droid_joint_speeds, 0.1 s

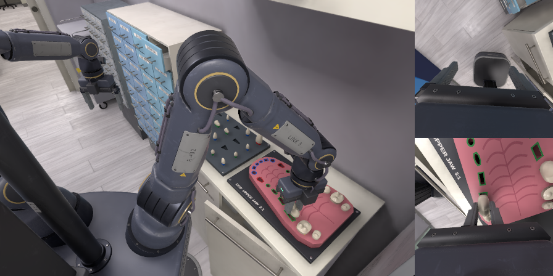R joints 23 -1 -51 115 -9 46 -92, 135 -527 856, 0 0 -100, 38 -92 0, 23. L joints -22 24 -5 93 -18 70 25, 456 133 955, 0 0 -100, 0 -100 0, 110. Torso joints 427. Base. Camera -257 -352 1454, 74 11 -66, 11 -99 -4

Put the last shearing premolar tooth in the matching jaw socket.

[0.00, 0.00, 0.00, 0.00, 0.00, 0.00, 0.00, 1.00, 0.00, 0.00, 0.00, 0.00, 0.00, 0.00, 0.00, 0.00, 0.000, 0.000, 0.000, 0.00]
